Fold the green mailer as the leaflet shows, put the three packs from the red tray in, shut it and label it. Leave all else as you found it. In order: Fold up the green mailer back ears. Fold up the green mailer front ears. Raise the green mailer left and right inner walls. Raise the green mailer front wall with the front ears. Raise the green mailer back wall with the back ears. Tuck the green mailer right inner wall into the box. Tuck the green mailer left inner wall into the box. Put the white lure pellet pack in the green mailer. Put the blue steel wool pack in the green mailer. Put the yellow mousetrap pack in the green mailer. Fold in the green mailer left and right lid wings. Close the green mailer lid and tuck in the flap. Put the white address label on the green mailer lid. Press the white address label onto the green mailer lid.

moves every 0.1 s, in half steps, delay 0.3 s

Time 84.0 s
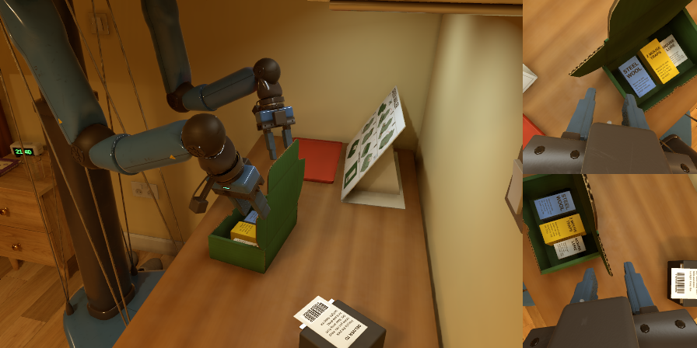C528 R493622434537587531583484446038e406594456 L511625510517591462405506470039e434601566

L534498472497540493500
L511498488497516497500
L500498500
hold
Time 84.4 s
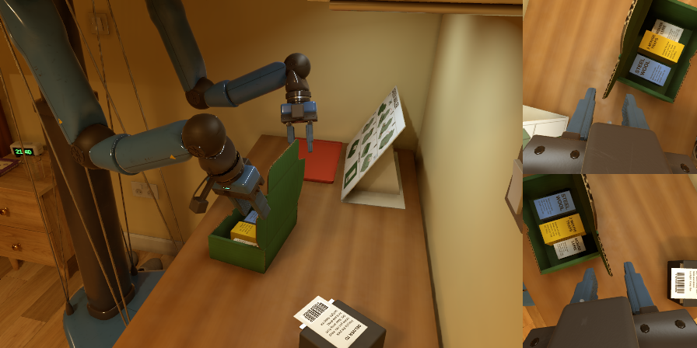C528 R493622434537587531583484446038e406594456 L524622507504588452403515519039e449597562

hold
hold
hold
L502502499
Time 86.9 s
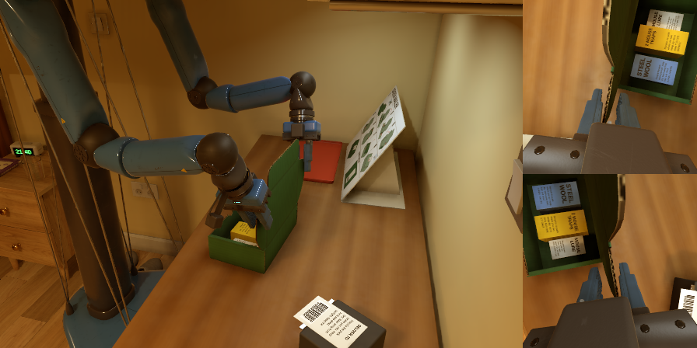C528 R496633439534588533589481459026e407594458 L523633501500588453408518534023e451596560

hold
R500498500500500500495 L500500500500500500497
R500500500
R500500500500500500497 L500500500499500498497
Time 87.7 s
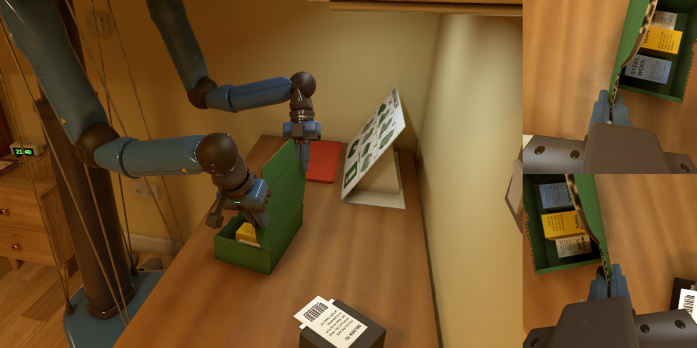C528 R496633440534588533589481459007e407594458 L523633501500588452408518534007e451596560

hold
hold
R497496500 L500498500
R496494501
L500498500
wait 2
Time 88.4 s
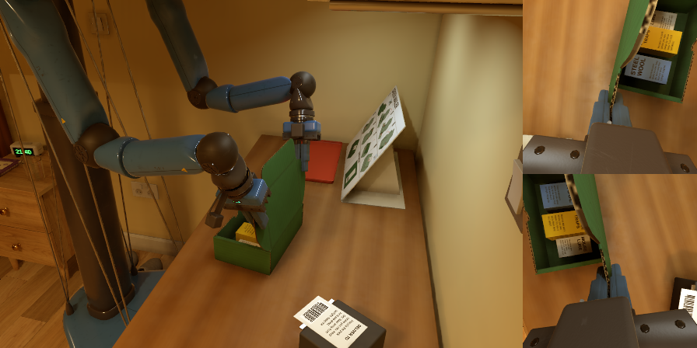C528 R496633440534588533589482459007e407594458 L523633501499588452408518534007e451596560

R494498505507530502500 L493500503499472506500
R488498510512560506500 L485500504497444513500
R481498515513572507500 L478500502496430514500
R483498517513578507500 L474498500497422515500
R486500521512584508500 L473498496500418516500
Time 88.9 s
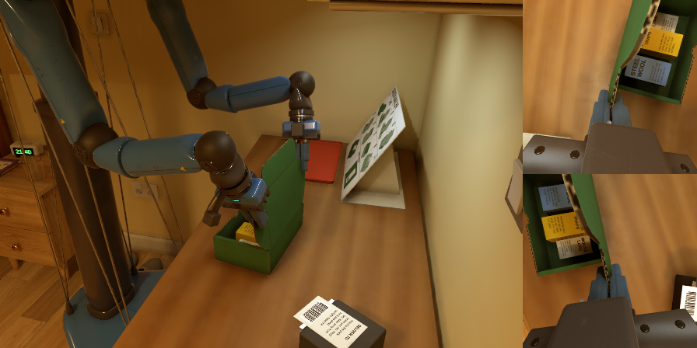C528 R495633440536588531585483450007e405595459 L523633501502588452405516526007e449597561

R489500522512586511500 L478500492500416516500
R495500522509586511500 L480502488501414514500
R499502521506584511500 L480502485503416510500
R500500523503578503500 L483502485501422504500
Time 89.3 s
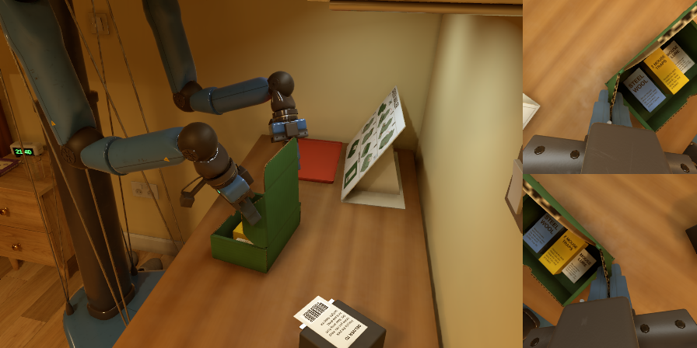C528 R492632443544588518550493414007e395599466 L518632502517588455403506477007e438600564

R496502521498568494500 L484502487496432495500
R488508520494548479500 L478508495488452482500
R477512519489528468500 L470512504482472468500
R468520518485512456500 L464520513479488458500
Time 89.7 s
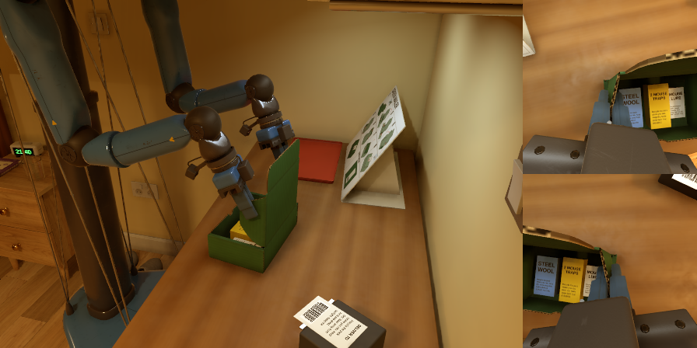C528 R491633448542590491480500402007e391601471 L514633499535590476443500418007e433601563

R464526516480502449500 L464526516478496451500
R466528512478498451500 L469528515480500449500
R472530507479498452500 L474530513481504454500
R478530505483498460500 L479530509484504461500
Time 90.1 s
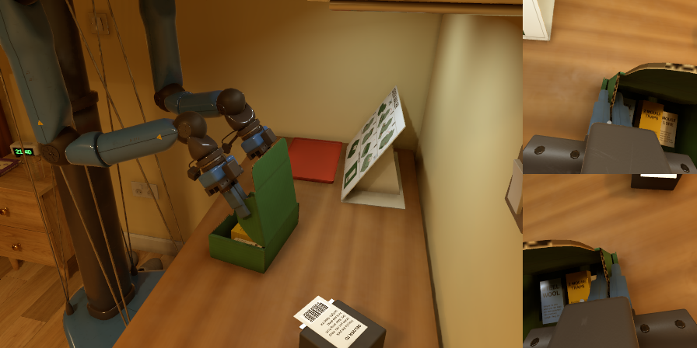C528 R487635452558576471455501411007e374602475 L508635499560576477465499406007e421602573

R484526505487496472500 L485526507489502470500
R487522503488498476500 L489522506491502476500
R488520502490498478500 L489520506491502476500
R490520503491498479500 L489518506492502478500
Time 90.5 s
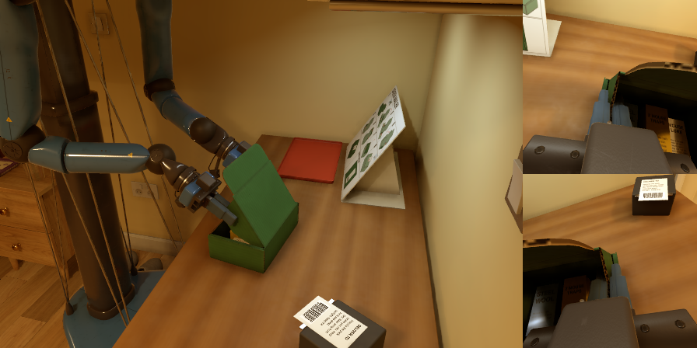C528 R481641454580546462457501410007e355600475 L502641502582546467463498407007e411600588

R491518502491500479500 L492518506492502478500
R494512502493500485500 L497512503493500485500
R498506501498500494497 L500504500496500495500
hold
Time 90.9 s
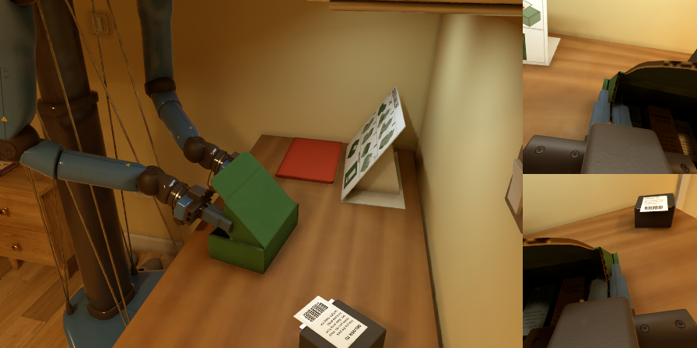C528 R479645455587530461459500409007e353599474 L500645503588530463462499408007e411600590

L500498500
hold
hold
hold
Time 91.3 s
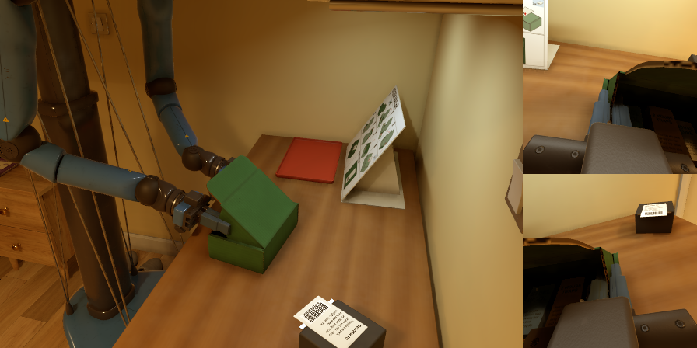C528 R478647456590521461460500408007e354600474 L499647503590521461461499408007e412600589

R500500500500500500509 L500500500
hold
hold
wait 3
R491496502
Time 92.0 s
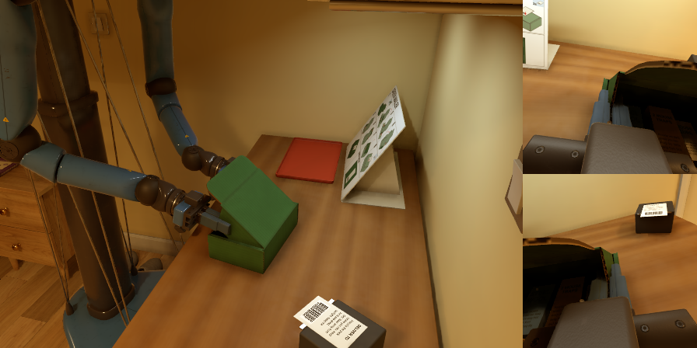C528 R478647456590521461460500408012e353600474 L499647503590521461461499408007e412600589

R466490515
R445486521499502506495
R449482510499500518500
R462480497500498531495
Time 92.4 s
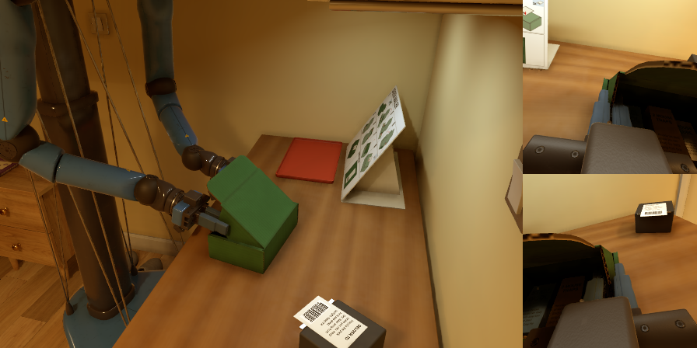C528 R477647456590521461460500408015e353599474 L499647503590521461461499408007e412600589

R468480495500498536497
R471482495500498538500
R476482489500498541500
R480484485501496543497
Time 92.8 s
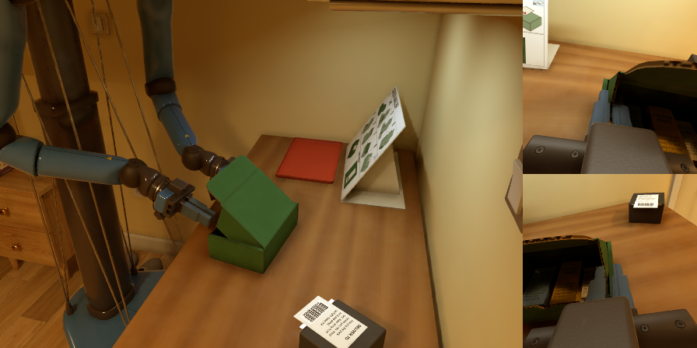C528 R465642458585536461460493408010e342596470 L499647503590521461461499408007e412600589

R483482485501496543500
R483480483501496548500
R478476476502496560500
R479474474507502566500
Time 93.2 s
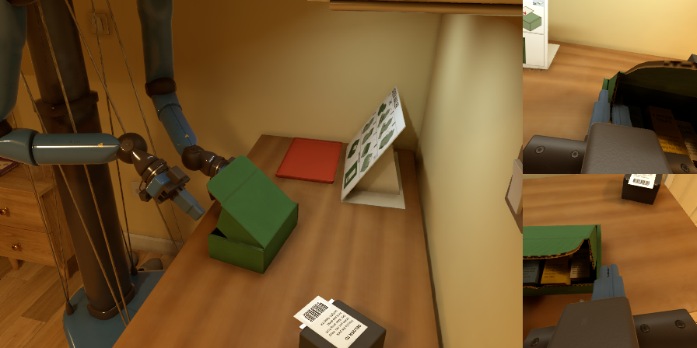C528 R460638456570561463466483408000e339595473 L499647503590521461461499408007e412600589

R511488476521524555500
R551504480532550536500
R577516484535566521500
R590524487537574511500
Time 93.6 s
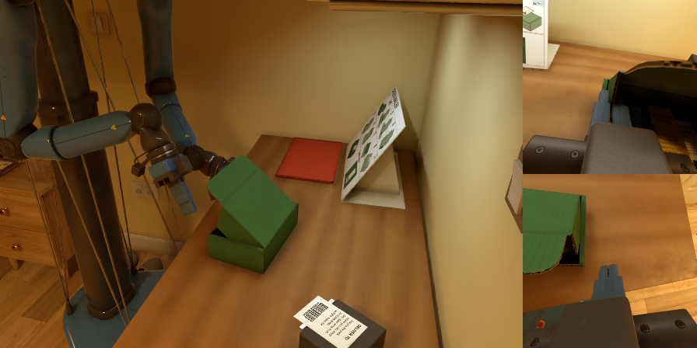C528 R456633451538586467475475407000e352599477 L499647503590521461461499408007e412600589

R594526489538576505500
R593526491537576504500
R595526493534576504500
R595526493535576502500
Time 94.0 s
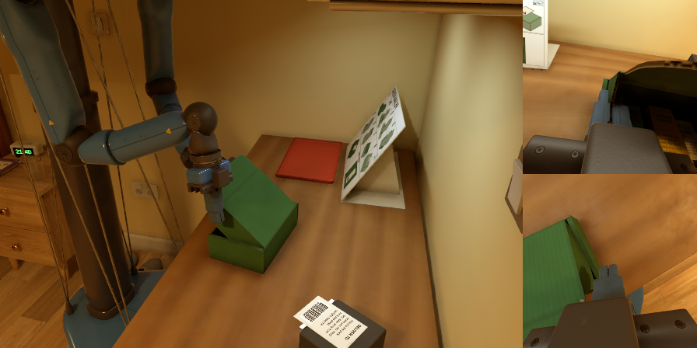C528 R471637448513597479439491421000e387601473 L499647503590521461461499408007e412600589

R596526497535576502500
R594530509535576502500
R576544544532570502500
R554558580528560500500
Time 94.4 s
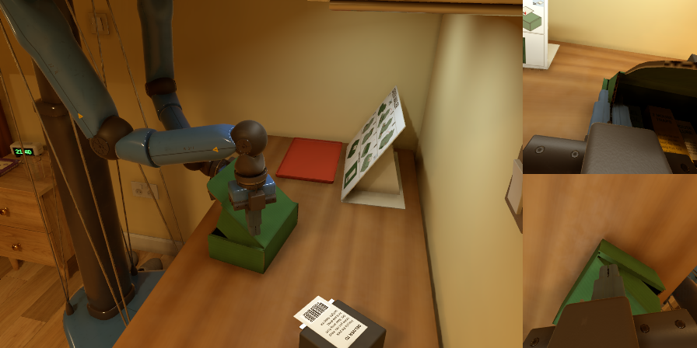C528 R494644446504600506403505476000e413593465 L499647503590521461461499408007e412600589

R538564592523550500500
R527564584517542499500
R513558561512524498500
R502548537503508497500
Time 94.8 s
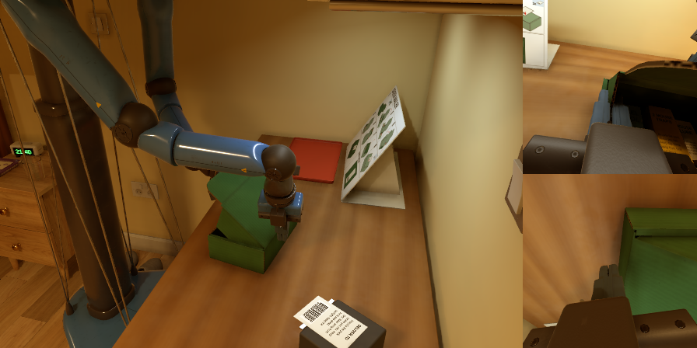C528 R509653455508597525402502522000e428584461 L499647503590521461461499408007e412600589

R498528517
hold
R497506503
R497504503
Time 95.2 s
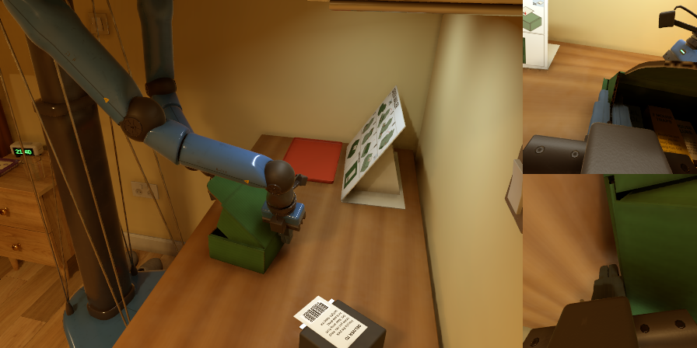C528 R513665468514594531409500542000e431582464 L499647503590521461461499408007e412600589

L500500500500500500508
hold
hold
hold
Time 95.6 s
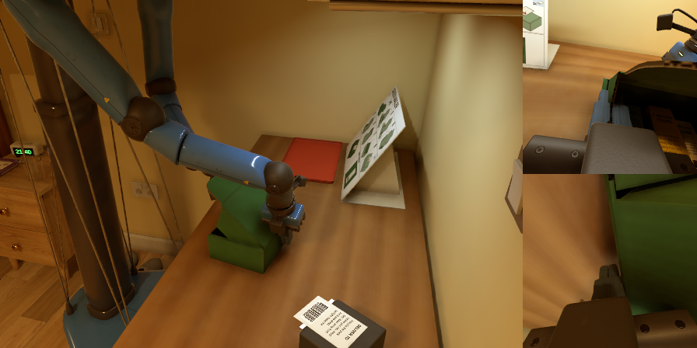C528 R513666469514594531409500542000e431582465 L499647503590521461461499408007e412600589

hold
hold
L494498502
L469490515500502500500
L439478529501504502495
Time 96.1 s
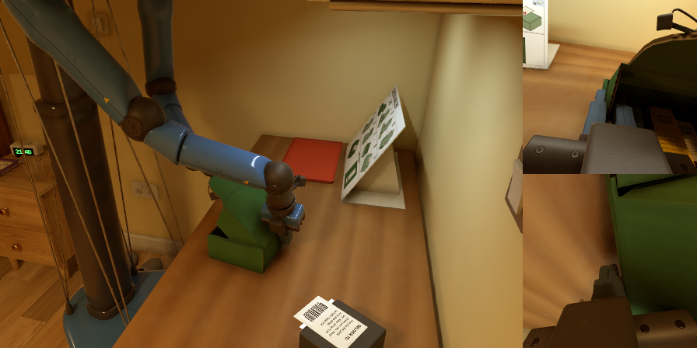C528 R512666469514594531409500541000e431582465 L499647503590521461461499408015e412600589

L424454533501512514500
L423432529503518529500
L437426502502520532500
L453432471502522532496
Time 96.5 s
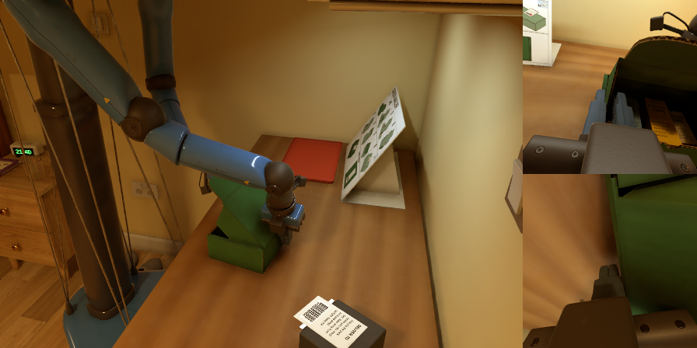C528 R512666469513594531409500541000e431582465 L492645507589522460459499409015e410598597

L461434455502524532497
L461430439504524533500
L463428425502526534497
L475450425502520524500
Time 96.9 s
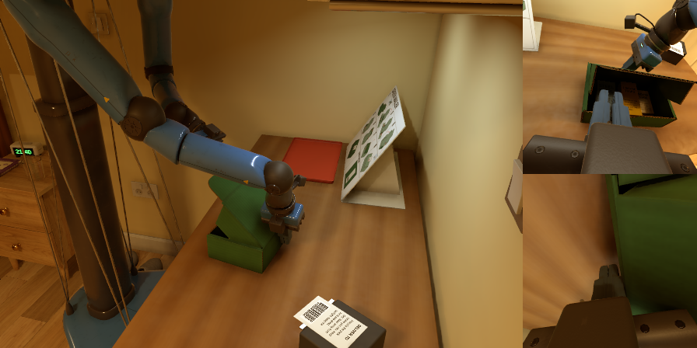C528 R512666469514594531409500541000e431582465 L477629507572545448446489416003e406592611

L493478437500510510500
L501494463
L503498487
hold
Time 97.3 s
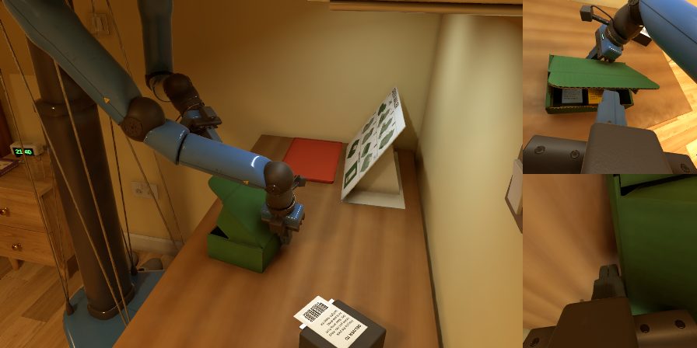C528 R512666469514594530409500541000e431582465 L470616492553559439437479425000e409596602

L498498501
L500498500
R500502500502500499500 L509504495501500502500
R503504500 L521512491503500503500
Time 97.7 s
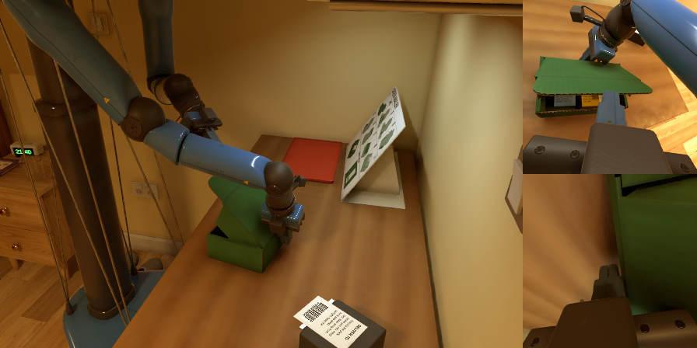C528 R512666469514594530409500541000e431582465 L471616489552559439437478425000e411598598

R503504500502500499500 L522514490
L518514493
L504516499496500495500
L493522503494500487500
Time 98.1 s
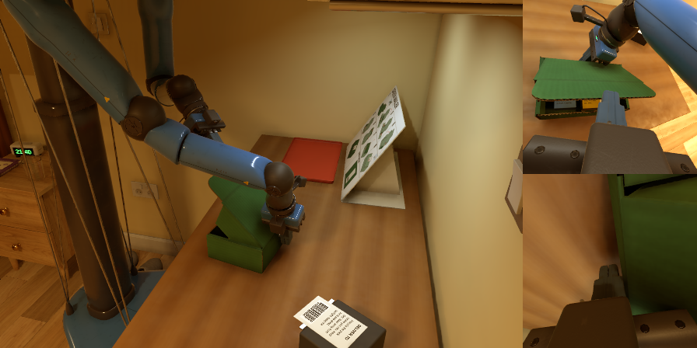C528 R513666469514594531409500541000e432581465 L473618488552560439437478425000e411599595

L487530506493500482500
L487534506492500481500
L488542504491500479500
L493548503491500479500
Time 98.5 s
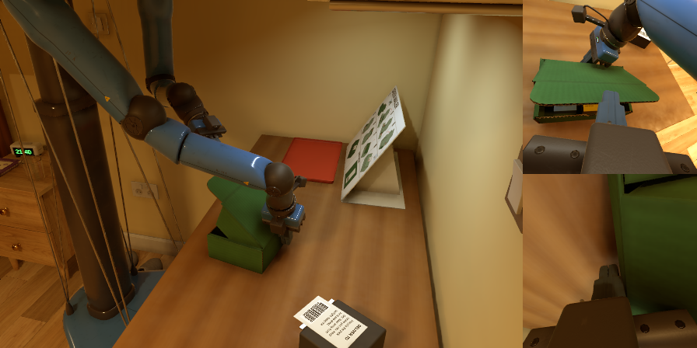C528 R513666469514594532409500541000e432581464 L473621488556555437436480426000e410598597

L498550501491500479500
L503552497491500479500
L512552493492500481500
L518546488493500482500
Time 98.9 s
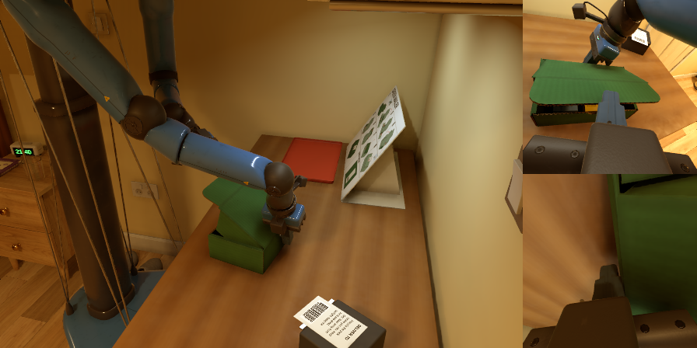C528 R513666469515594531409501541000e432581464 L470628490562542434434484427000e411596604

L517540489
L515536490498502501500
R493504503 L519532492502500506500
L521528491505500509500
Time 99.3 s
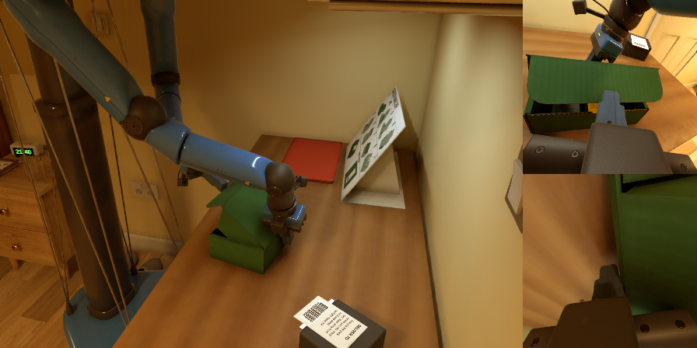C528 R514666468515594531409500542000e432581464 L471638489568529432432490428000e413597603

L519522492507500512500
L518514493507500515500
L510506497508498519500
R498502501 L503500500512498524500
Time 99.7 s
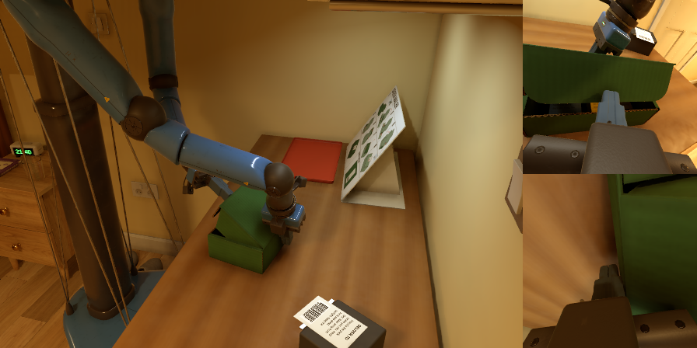C528 R513666469515594532409500541000e432581464 L475645487566531432432488428000e412598598

R498502501502500499500 L498498501511500527500
R500500503 L500500500513500528500
R500500503503500497500 L500504500514500530500
R500500503504500499500 L499504498514500530500
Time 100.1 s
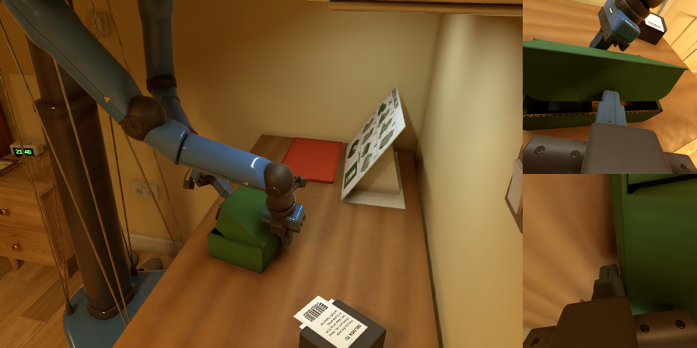C528 R513666469515594532409500541000e432581464 L477647486560547435435483426000e411599595

R500502503506500498500 L499504498514500530500
R501502504509500495500 L499506498513502528500
R501502504509500495500 L497510500513502528500
R501504504510498497500 L496512501514500530500
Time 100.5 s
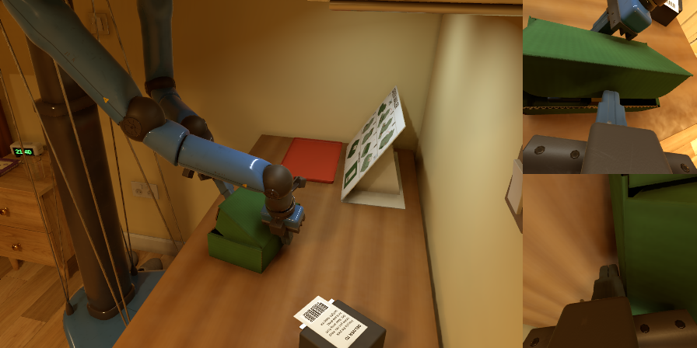C528 R513666469516593534409500542000e431582464 L477647486547565441439476424000e411600591

R501508504509498495500 L496514501514500530500
R501512504506500498500 L494518502513500528500
R500518503 L494520502513500528500
R498522501502500499500 L494522502514500527500
